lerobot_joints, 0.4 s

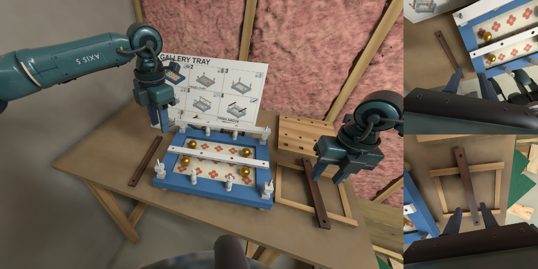R joints 101 60 -108 111 -88 80 -125, 427 -276 92, 1 0 -100, -9 -100 0, 42. L joints 96 39 -87 92 -82 98 15, 483 176 178, -5 -1 -100, -63 -78 4, 41. Torso joints 386. Base. Head 7 41. Camera 113 11 482, 75 10 -66, 13 -99 0
{"right_j1.pos": 101.3, "right_j2.pos": 60.3, "right_j3.pos": -107.9, "right_j4.pos": 110.9, "right_j5.pos": -87.8, "right_j6.pos": 80.2, "right_j7.pos": -125.4, "right_grip.pos": 39, "left_j1.pos": 96.2, "left_j2.pos": 38.7, "left_j3.pos": -87.0, "left_j4.pos": 92.3, "left_j5.pos": -82.1, "left_j6.pos": 97.8, "left_j7.pos": 15.2, "left_grip.pos": 37, "t1.pos": 386.1, "forward.pos": 0.0, "left.pos": 0.0, "turn_left.pos": 0.0, "pan.pos": 7.3, "tilt.pos": 41.3}

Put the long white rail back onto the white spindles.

{"right_j1.pos": 98.8, "right_j2.pos": 60.3, "right_j3.pos": -108.7, "right_j4.pos": 110.7, "right_j5.pos": -89.9, "right_j6.pos": 77.7, "right_j7.pos": -125.3, "right_grip.pos": 39, "left_j1.pos": 93.4, "left_j2.pos": 25.1, "left_j3.pos": -87.2, "left_j4.pos": 88.6, "left_j5.pos": -85.4, "left_j6.pos": 94.6, "left_j7.pos": 0.7, "left_grip.pos": 37, "t1.pos": 386.0, "forward.pos": 0.0, "left.pos": 0.0, "turn_left.pos": 0.0, "pan.pos": 7.4, "tilt.pos": 41.3}
